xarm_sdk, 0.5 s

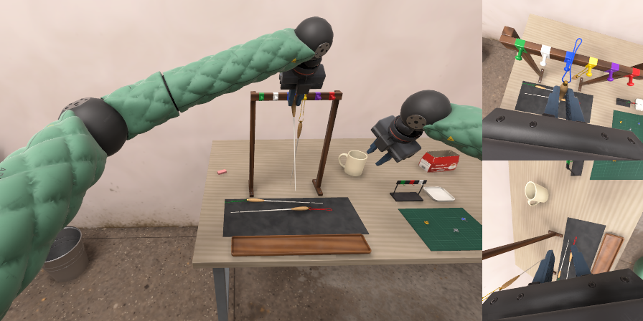R 707 -491 286, 50 -5 -86, -84 -29 -47, 32. L 843 -272 416, 50 -6 -87, -11 -99 1, 13. Camera 152 -20 665, 83 -11 -54, -13 -99 0
right.set_servo_cartesian([706.8, -490.8, 286.4, -151.5, -10.7, -76.8])
right.set_gripper_position(250)
left.set_servo_cartesian([843.3, -272.2, 416.0, 179.7, -30.0, -6.2])
left.set_gripper_position(103)

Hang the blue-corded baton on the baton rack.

right.set_servo_cartesian([707.2, -491.0, 286.0, -151.5, -10.7, -76.8])
left.set_servo_cartesian([862.0, -274.1, 395.4, 179.6, -30.1, -6.2])
left.set_gripper_position(0)
